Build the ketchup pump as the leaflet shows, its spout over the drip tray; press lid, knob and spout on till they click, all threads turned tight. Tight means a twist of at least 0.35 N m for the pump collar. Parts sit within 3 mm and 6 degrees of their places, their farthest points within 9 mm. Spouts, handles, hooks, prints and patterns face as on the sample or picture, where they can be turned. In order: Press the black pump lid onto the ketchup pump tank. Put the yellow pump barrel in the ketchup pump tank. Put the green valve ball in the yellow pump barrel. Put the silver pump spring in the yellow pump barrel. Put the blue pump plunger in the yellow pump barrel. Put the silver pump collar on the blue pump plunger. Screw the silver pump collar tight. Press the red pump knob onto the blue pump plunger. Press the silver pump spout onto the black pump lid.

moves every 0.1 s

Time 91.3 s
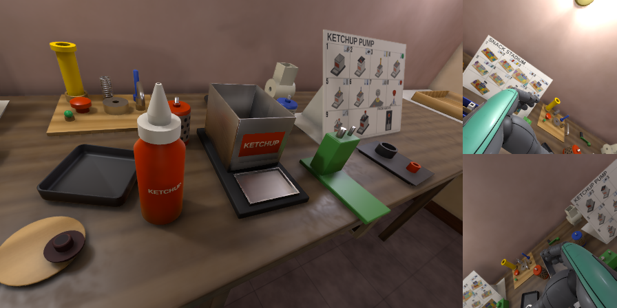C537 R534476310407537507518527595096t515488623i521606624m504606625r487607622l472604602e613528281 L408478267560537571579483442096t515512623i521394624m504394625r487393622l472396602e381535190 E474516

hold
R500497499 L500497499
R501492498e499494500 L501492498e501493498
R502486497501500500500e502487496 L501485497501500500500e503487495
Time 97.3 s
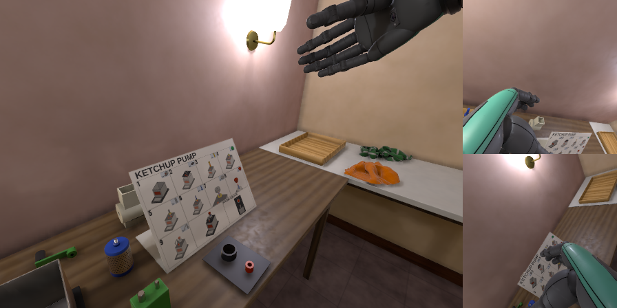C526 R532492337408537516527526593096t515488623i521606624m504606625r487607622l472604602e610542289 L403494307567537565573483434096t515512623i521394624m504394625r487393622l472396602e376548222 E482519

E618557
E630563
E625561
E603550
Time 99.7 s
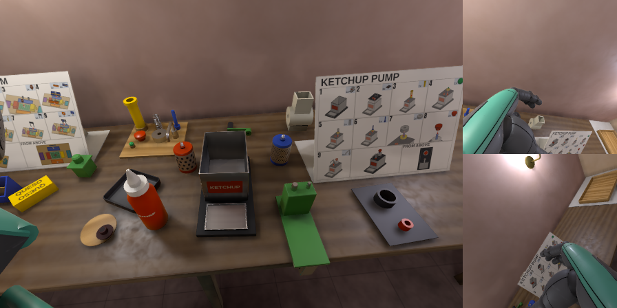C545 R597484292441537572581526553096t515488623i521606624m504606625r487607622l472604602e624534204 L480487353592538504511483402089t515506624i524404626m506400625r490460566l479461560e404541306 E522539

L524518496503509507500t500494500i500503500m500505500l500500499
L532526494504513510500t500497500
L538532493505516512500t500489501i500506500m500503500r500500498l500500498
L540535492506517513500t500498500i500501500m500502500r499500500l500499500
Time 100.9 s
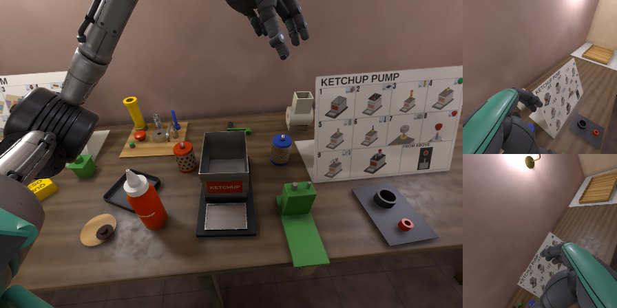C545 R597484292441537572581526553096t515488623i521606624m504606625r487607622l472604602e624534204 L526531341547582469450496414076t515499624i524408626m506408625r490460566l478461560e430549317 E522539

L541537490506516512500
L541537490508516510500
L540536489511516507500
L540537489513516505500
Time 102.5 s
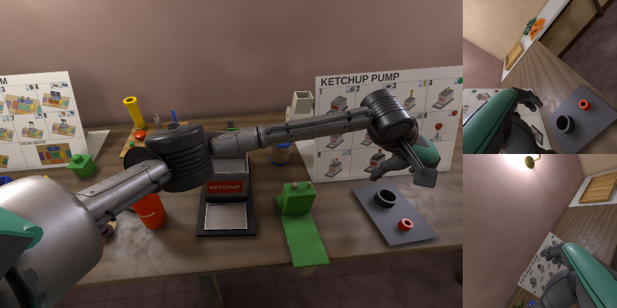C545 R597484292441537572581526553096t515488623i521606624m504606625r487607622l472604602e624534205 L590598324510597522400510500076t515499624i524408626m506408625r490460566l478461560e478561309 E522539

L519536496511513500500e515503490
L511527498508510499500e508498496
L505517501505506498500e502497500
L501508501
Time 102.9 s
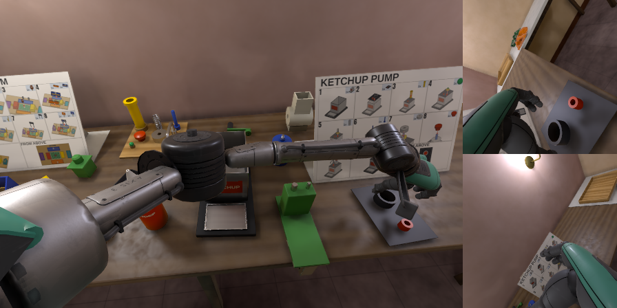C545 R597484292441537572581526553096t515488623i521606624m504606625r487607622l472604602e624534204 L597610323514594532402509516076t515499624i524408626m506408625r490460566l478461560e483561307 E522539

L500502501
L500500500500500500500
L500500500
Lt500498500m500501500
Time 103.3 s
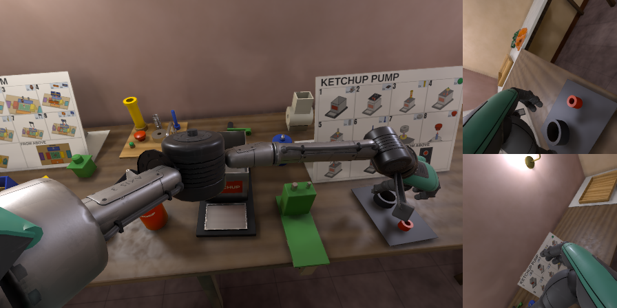C545 R597484292441537572581526553096t515488623i521606624m504606625r487607622l472604602e624534204 L597611324514593533402509517076t515499624i524408626m506408625r490460566l478461560e483561307 E522539

L500504501t500494500i500504500m500505500
L500509503500501500500e501499500
L501515504t500495500m500505500e503497500
L502518506t500495500i500504500m501505500e505499497
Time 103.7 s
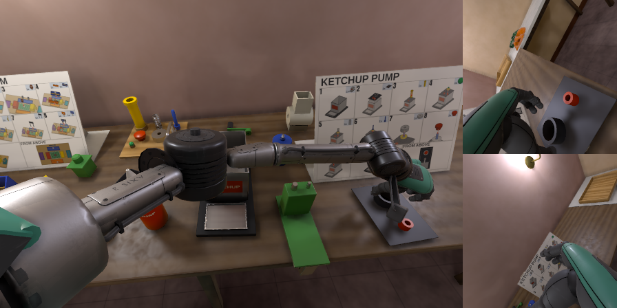C545 R596484292441537572581526553096t515488623i521606624m504606625r487607622l472604602e624534205 L597614325514593533402509518066t515493624i524411626m506413625r490460566l478461560e484561306 E522539

L502519506t500495500i500504500m501505500
L502517505t500495500i500504500m500505500
L501512504t500496500i500504500m500505500
L500506502t500496500i500504500m500505500
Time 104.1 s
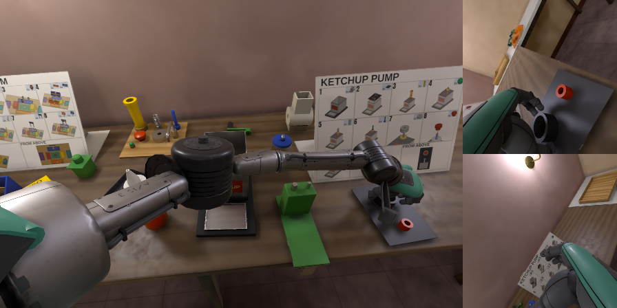C545 R597484292441537572581526553096t515488623i521606624m504606625r487607622l472604602e624534204 L598622327514593533402509518054t515487624i524417626m506420625r490460566l478461560e486563304 E522539

L500502501t500496500i500504500m500505500
L500501500t500496500i500505500m500505500
Lt500496500i500505500m500505500
Lt500496500i500505500m500505500
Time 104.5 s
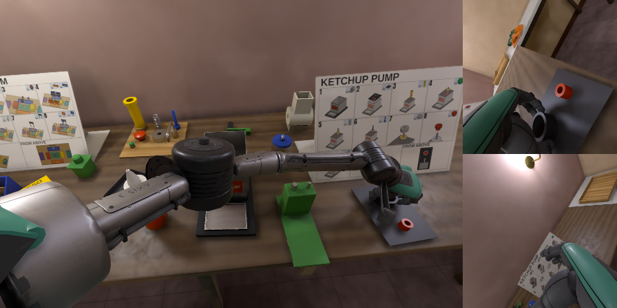C545 R597484292441537572581526553096t515488623i521606624m504606625r487607622l472604602e624534204 L598622327514593533402509518045t515484624i524423626m506425626r490460566l478461560e486563304 E522539

Lt500501500i500506500m500500499
Li500506500
Li500503500m500499500
Lt501488499i499504499m500506499r500500499l500500499
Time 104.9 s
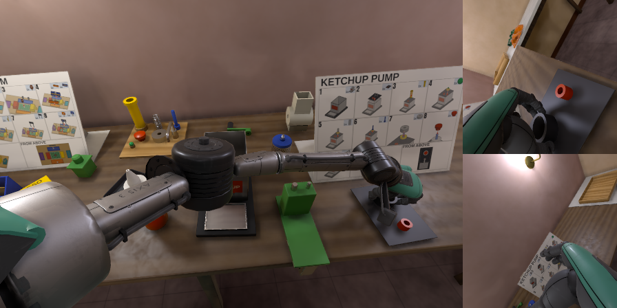C545 R597484292441537572581526553096t515488623i521606624m504606625r487607622l472604602e624534204 L598622327514593533402509518045t515485624i524427626m506424625r490460566l478461560e486563304 E522539

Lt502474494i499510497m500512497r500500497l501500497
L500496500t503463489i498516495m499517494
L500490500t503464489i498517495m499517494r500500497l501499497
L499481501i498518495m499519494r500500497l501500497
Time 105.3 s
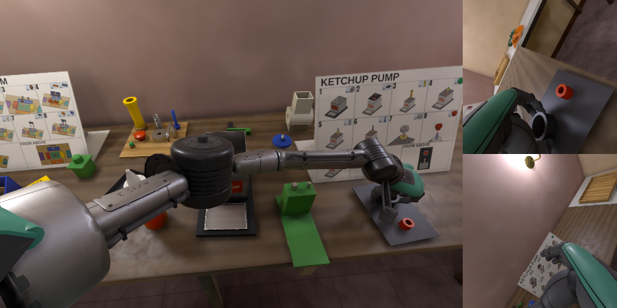C545 R597484292441537572581526553096t515488623i521606624m504606625r487607622l472604602e624534204 L598620327514593533402509518040t515481624i524427625m506426625r490460563l479460556e486562304 E522539

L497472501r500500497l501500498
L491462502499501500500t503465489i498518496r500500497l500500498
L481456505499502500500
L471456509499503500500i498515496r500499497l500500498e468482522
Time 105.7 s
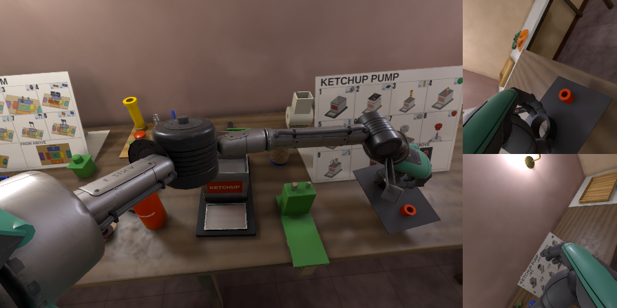C545 R597484292441537572581526553096t515488623i521606624m504606625r487607622l472604602e624534204 L592604329515593532402509520038t515481624i524429625m506427625r490460560l479460554e480558310 E522539

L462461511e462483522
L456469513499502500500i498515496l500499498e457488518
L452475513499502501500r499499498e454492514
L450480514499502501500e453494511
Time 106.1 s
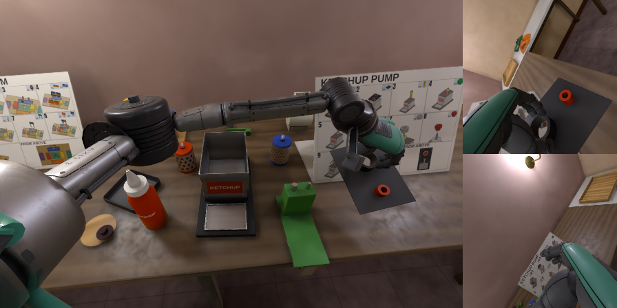C545 R597484292441537572581526553096t515488623i521606624m504606625r487607622l472604602e624534204 L574592334516594531403509522038t515481624i524429625m506427625r490459557l479460552e462552318 E522539

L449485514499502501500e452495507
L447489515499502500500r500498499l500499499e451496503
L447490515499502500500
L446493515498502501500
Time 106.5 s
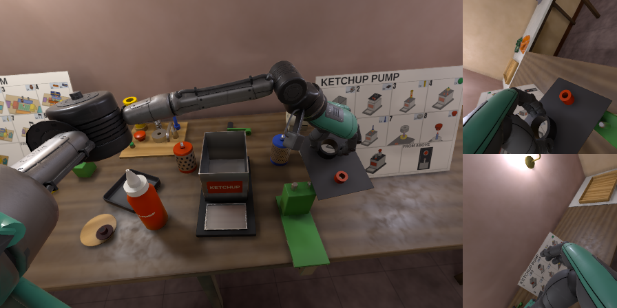C545 R597484292441537572581526553096t515488623i521606624m504606625r487607622l472604602e624534204 L552587340517594530404510525038t518480624i524428625m505427625r490457556l478459551e441551319 E522539

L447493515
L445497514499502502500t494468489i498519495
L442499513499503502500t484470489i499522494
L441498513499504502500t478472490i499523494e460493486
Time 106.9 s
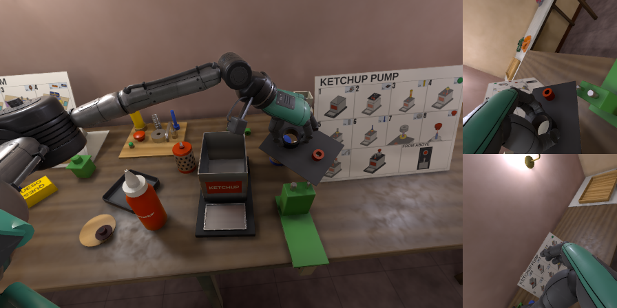C545 R597484292441536572580527553096t515488623i521606624m504606625r487607622l472604602e623534204 L529585347518594529404510525033t526477624i522430625m503428625r490457556l478458551e422550315 E522539

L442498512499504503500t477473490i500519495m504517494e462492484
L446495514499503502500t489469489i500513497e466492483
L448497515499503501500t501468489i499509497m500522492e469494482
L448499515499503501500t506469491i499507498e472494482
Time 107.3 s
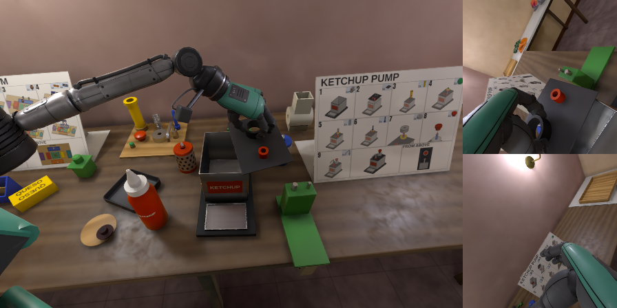C545 R597484292441537572581526553096t515488623i521606624m504606625r487607622l472604602e624534204 L507584353518595527405509529033t507478623i524435624m507424626r490457556l478458551e407547308 E522539

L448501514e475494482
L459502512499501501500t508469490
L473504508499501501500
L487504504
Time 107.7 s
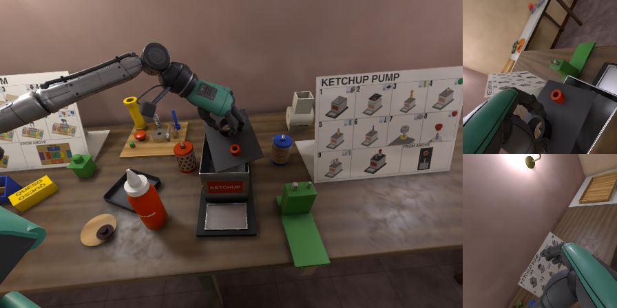C545 R597484292441537572581526553096t515488623i521606624m504606625r487607622l472604602e624534204 L492585357517595526405509531033t510478623i524435624m507424626r490457556l478458551e399545301 E522539

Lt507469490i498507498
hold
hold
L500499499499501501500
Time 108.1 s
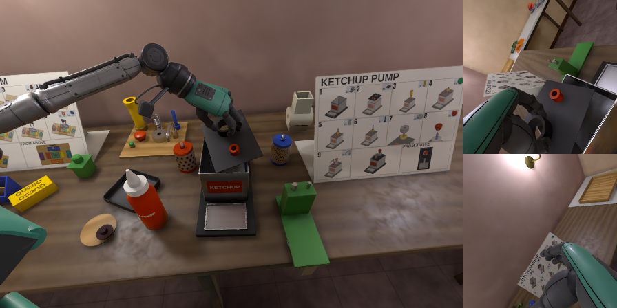C545 R597484292441537572581526553096t515488623i521606624m504606625r487607622l472604602e624534204 L491585357517595525405509531034t512478624i524434624m507425626r490457556l478458551e399545301 E522539

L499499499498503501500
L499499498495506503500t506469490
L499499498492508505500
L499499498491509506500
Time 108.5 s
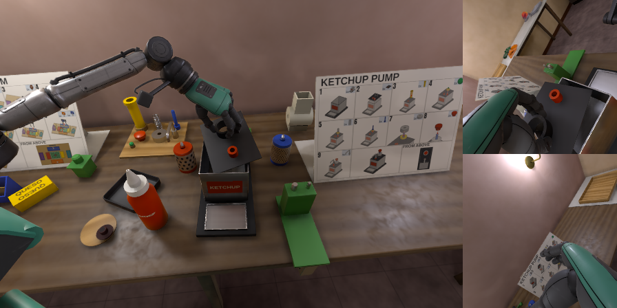C545 R597484292441537572581526553096t515488623i521606624m504606625r487607622l472604602e624534204 L491585356514598516408507539034t514478624i524433625m506425625r490457556l478458551e402546304 E522539

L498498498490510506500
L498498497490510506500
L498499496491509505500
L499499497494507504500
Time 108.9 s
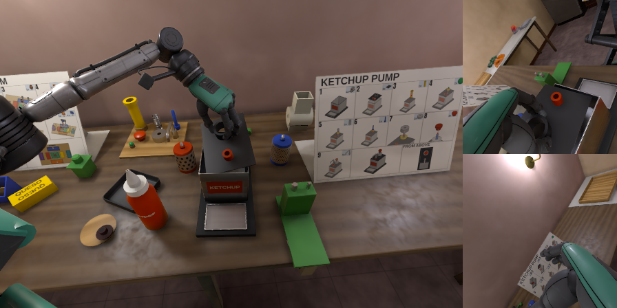C545 R597484292441537572581526553096t515488623i521606624m504606625r487607622l472604602e624534204 L490585355507600501414505551034t514478624i524433625m506426625r490457556l478458551e410547309 E522539

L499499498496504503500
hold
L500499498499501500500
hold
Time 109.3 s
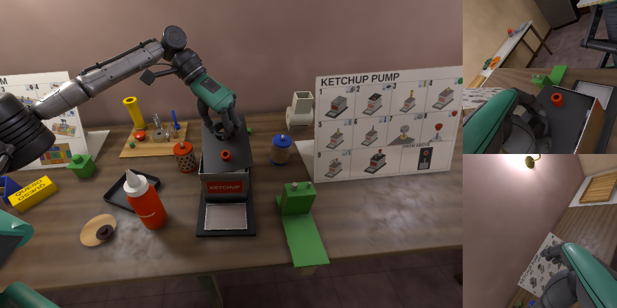C545 R597484292441537572581526553096t515488623i521606624m504606625r487607622l472604602e624534204 L490585355506600499416505553034t514478624i524433625m506426625r490457556l478458551e412547311 E522539

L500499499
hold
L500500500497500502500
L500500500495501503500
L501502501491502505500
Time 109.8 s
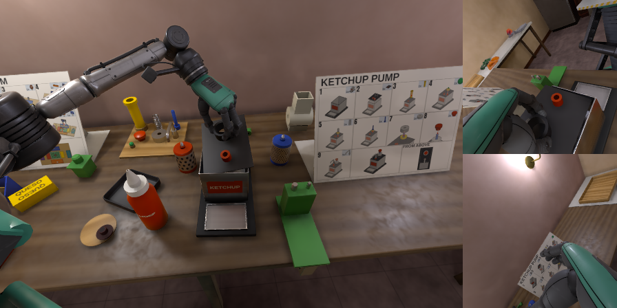C545 R597484292441537572581526553096t515488623i521606624m504606625r487607622l472604602e624534204 L489585355503600496416505554034t514478624i524433625m506426625r490457556l478458551e415547312 E522539

L502503502487504507500t506468489i498509497m499522491
L503503502486504509500
L502503502487504509500
L501503501491503506500
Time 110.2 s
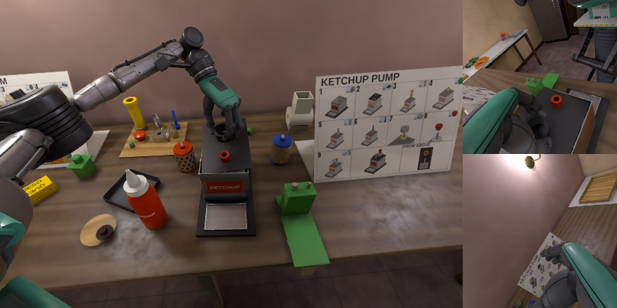C545 R597484292441537572581526553096t515488623i521606624m504606625r487607622l472604602e624534204 L490587355493598480418506557034t514478624i523433625m506426624r490457556l478458551e427547317 E522539

L501503499495502504500
L500504498
L499505499499500501500m500520493
L499506499
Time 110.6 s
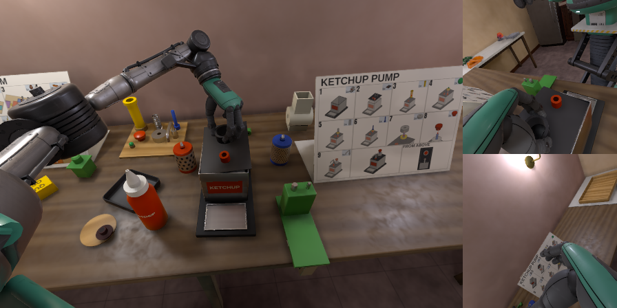C545 R597484292441537572581526553096t515488623i521606624m504606625r487607622l472604602e624534204 L490588356488596474420506559033t514478624i523434624m505427624r490457556l478458551e431547318 E522539

L499506498
L499499499
hold
hold
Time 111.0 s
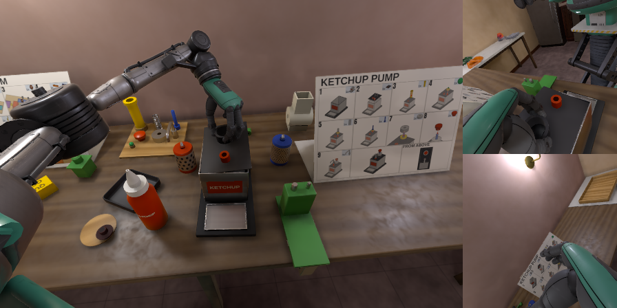C545 R597484292441537572581526553096t515488623i521606624m504606625r487607622l472604602e624534204 L490588356488596473420507559033t514478624i523434624m506427624r490457556l478458551e432547318 E522539

hold
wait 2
L499499498
L498498498
L499497498499499502500
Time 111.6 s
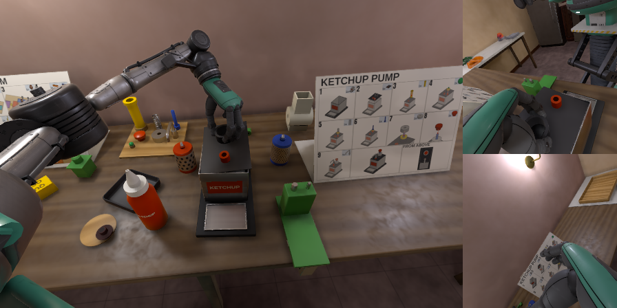C545 R597484292441537572581526553096t515488623i521606624m504606625r487607622l472604602e624534204 L490588356488596473420506559033t514478624i523434624m506427624r490457556l478458551e431547318 E522539

L499497498496500505500
L499498498494501507500
L500500497494502507500
L500502497495501506500
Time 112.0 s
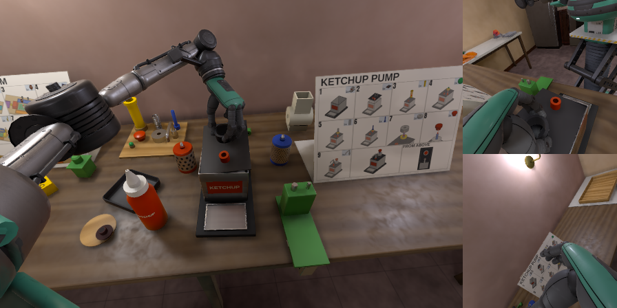C545 R597484292441537572581526553096t515488623i521606624m504606625r487607622l472604602e624534204 L490587355480592467420504560033t514478624i523434624m506427624r490457556l478458551e437546319 E522539

L499504497
L499498499501500499500
hold
hold
